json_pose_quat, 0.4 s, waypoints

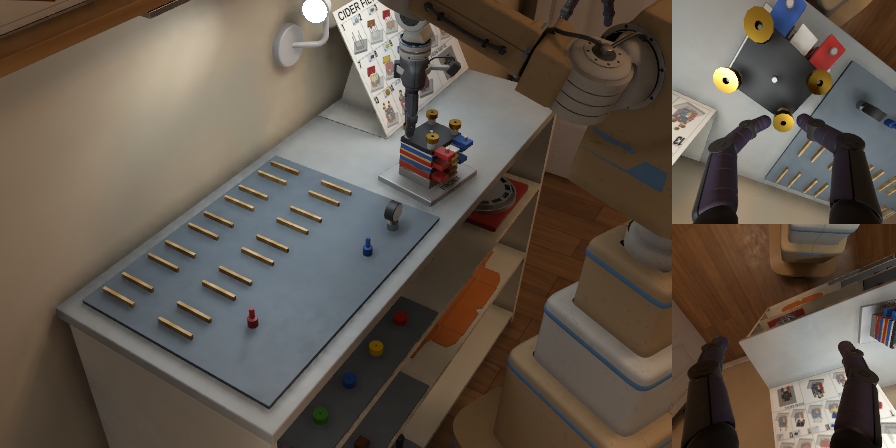R 387 -134 267, 0 0 -100, 0 100 0, 126, tips 0 -74 146, 0 74 147. L 441 254 135, 0 0 -100, -83 55 0, 29, tips 0 23 146, 0 -23 146. Base. Camera -550 1035 871, 67 -41 -62, -53 -85 0
{"right": {"position": [0.387, -0.134, 0.267], "rotation": [0.001, 0.000, -1.000, 0.001], "gripper": 0.126, "thumb": [0.000, -0.074, 0.146], "index": [0.000, 0.074, 0.147]}, "left": {"position": [0.441, 0.254, 0.135], "rotation": [0.000, -0.474, 0.881, 0.002], "gripper": 0.029, "thumb": [0.000, 0.023, 0.146], "index": [0.000, -0.023, 0.146]}, "base": [0.000, 0.000, 0.000]}

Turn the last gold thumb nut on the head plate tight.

{"left": {"rotation": [0.000, -0.472, 0.882, 0.002], "gripper": 0.005, "thumb": [0.000, 0.016, 0.145], "index": [0.000, -0.016, 0.146]}}
